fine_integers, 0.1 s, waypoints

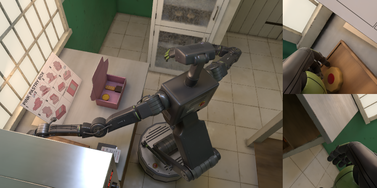R 422 -241 862, 24 -13 -96, 50 86 1, 60, tips 15 9 124, 21 84 125, 4 84 125, -13 85 122, -27 87 109. L 321 860 812, -14 20 -97, -80 -59 0, 49, tips 15 -3 124, 15 -91 126, 6 -44 74, -10 -40 66, -22 -39 60. Base. Camera -402 626 2075, 46 -33 -83, -53 -84 4
42188,-24067,86223,7500,27689,-920,6001,1505,925,12408,2121,8405,12506,407,8447,12505,-1265,8542,12194,-2739,8667,10925,32132,86045,81217,-26849,13548,3325,4874,1461,-344,12426,1511,-9080,12566,642,-4356,7427,-979,-4025,6558,-2151,-3874,5983,0,0,0

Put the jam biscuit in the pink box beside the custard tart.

42215,-23993,86222,7505,27699,-906,6036,1518,892,12409,2118,8425,12506,402,8571,12513,-1268,8524,12194,-2758,8738,10911,32139,85915,81073,-26836,13732,3391,3076,1461,-1544,12426,1504,-7859,12538,645,-4363,7337,-985,-4023,6514,-2129,-3877,5990,10,17,-4
